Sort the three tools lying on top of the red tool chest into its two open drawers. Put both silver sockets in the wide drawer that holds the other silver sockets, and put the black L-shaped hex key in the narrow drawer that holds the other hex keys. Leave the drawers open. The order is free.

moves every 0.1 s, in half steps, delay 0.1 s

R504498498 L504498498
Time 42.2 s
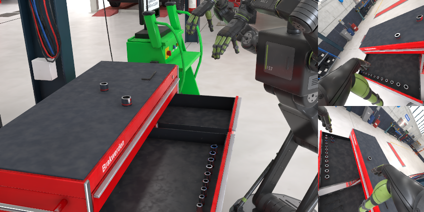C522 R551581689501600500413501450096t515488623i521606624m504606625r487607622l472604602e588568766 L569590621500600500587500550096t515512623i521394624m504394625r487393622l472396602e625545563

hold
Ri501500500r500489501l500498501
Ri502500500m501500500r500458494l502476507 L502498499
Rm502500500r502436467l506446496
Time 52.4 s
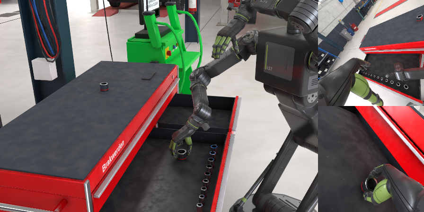C522 R524708621501600500403501476037t516520624i524573625m506571625r490543556l478541551e552644704 L569590621500600500587500550096t515512623i521394624m504394625r487393622l472396602e625545564

Re499500498
hold
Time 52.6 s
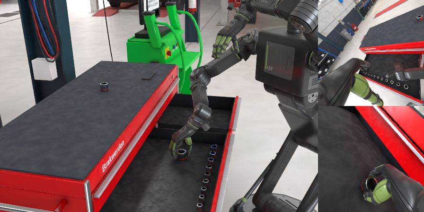C522 R524708621500600499403500476037t516520624i524573625m506571625r490543556l478541551e551643703 L569590621500600500587500550096t515512623i521394624m504394625r487393622l472396602e625545564

hold
R503506501501500502500t501517496i499491498m500493498
Rt500506499i500497499m500498499
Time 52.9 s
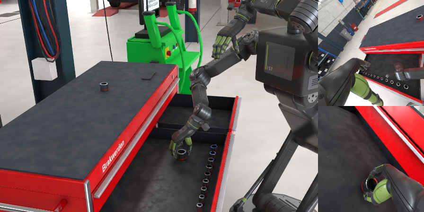C522 R524708621500600499403500476037t516520624i524572625m506571625r490543556l478541551e551643703 L569590621500600500587500550096t515512623i521394624m504394625r487393622l472396602e625545564

Rt500499500i500501500m500501500
Rt500497500i500504500m500504500
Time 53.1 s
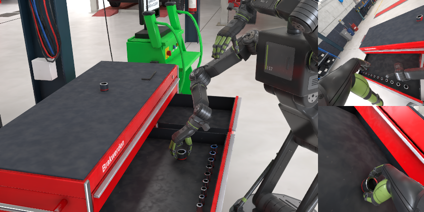C522 R524708621500600499403499476039t515519624i524573625m506572625r490543556l478541551e551643703 L569590621500600500587500550096t515512623i521394624m504394625r487393622l472396602e625545564

R504504500502500499500t500496500i500505500m500505500
Rt500491500i500511500m500511500r500499502l500500503
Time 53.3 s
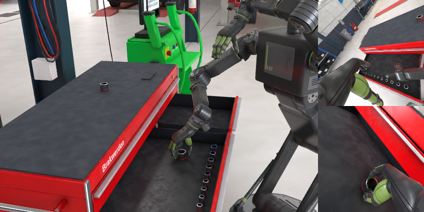C522 R524709621500600500403500476043t515517624i524575625m506574625r490543556l478541551e551643703 L568590620501600500587500550096t515512623i521394624m504394625r487393622l472396602e625545564

Rt500493500i500508500m500509500r500498506l500499503
Rt500496500i500504500m500506500r500499504l501498506
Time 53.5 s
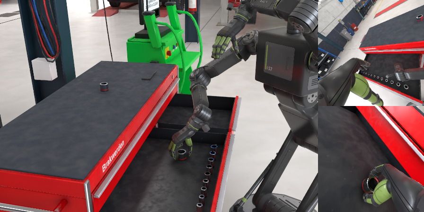C522 R524709621500600500403500476053t515512624i524581625m506580625r490542557l478541552e551643703 L568590620501600500587500550096t515512623i521394624m504394625r487393622l472396602e625545564

Rr500499503
Rr500500502l500500503
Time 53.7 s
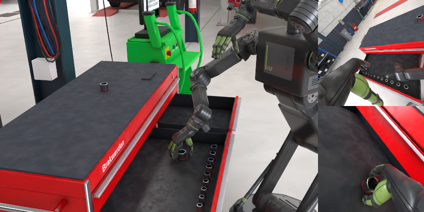C522 R524709621500600500403500476058t515510624i524583625m506583625r490541561l478540556e551643703 L569590621500600500587500550096t515512623i521394624m504394625r487393622l472396602e625545564

Rl500500502
Rr500500502l500500502
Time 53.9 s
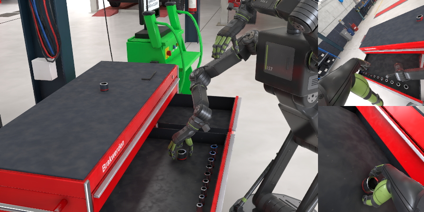C522 R524709621500600500403500476058t515510624i524583625m506583625r490541563l478540558e551643703 L569590621500600500587500550096t515512623i521394624m504394625r487393622l472396602e625545564

Rr500500502l501499502
Rr500500502
Rr500500502
R503494501t500496500i500505500m500504500
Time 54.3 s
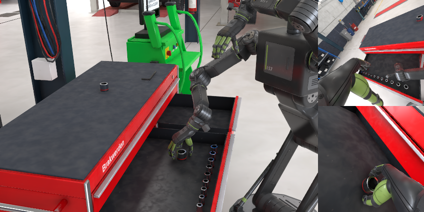C522 R524709621500600500403500476058t515510624i524583625m506583625r490541565l479539559e551643703 L569590621500600500587500550096t515512623i521394624m504394625r487393622l472396602e625545564

R502472499
R502446499i500504500
